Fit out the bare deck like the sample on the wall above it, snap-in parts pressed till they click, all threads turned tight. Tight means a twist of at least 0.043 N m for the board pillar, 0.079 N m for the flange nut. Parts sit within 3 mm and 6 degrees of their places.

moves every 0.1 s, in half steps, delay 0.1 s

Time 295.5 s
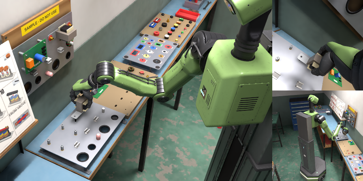C539 R463732511504600506409501542046t516517625i524578625m507578626r490543555e546716521

R501494499500500500500
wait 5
Rt501530492
hold
hold
hold
hold
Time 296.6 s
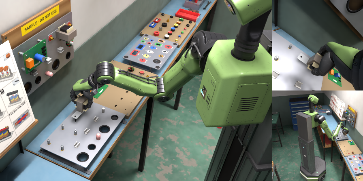C539 R463732511504600506409501542046t516517625i524578625m507578626r490543555e546716522

R501494496
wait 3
R501504499501498499500
R501514499
R501516499499498499500
R501514499
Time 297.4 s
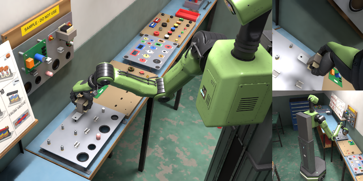C539 R463734511504600506409501541046t516517625i524578625m507578626r490543555e547716522

R501514499
R501514499
R501506499
hold
R503496497
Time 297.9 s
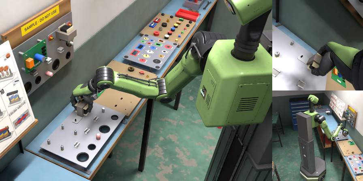C539 R463739511505600506408502540046t516517625i524578625m507578626r490543555e549717522

hold
Rt500530492i499485498
hold
hold
R501498496
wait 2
R501502496t500515497i499492499m500492498
Rt500499500i500499500m500499500
Rt500499500i500502500m500501500
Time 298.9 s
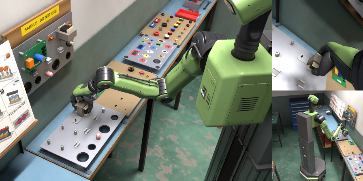C539 R463739511504600505408502540047t516516625i524578626m507578626r490543555e549717522

Rt500498500i500503500m500503500
Rt500497500i500504500m500504500
Rt500491500i500507500m500508500r500499503
Rt499489500i500510500m500510500r500499505
R500500500500500500500i500507500m500507500r500499506
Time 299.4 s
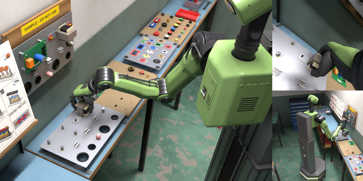C539 R463739511505600505408502540060t516510625i524585626m507585626r490542557e549717521

Rt499496500i500503500r500499506
Rr500499505
Rr500499504
Rm499500500
hold
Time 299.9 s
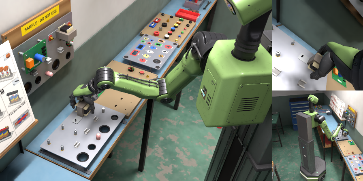C539 R463739511505600505408502540072t515503625i524590626m507590626r490540565e549717521

hold
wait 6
R500484500500502500500
R500460500500504500500
R500444500500508500500
R499442499500508500500
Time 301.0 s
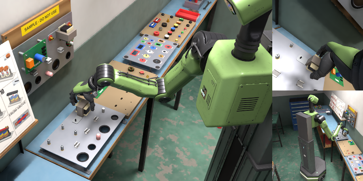C539 R463733511504600505409502542072t515503625i524590626m506590626r490540566e547716522

R500458500500506500500
R500480500
hold
hold
hold
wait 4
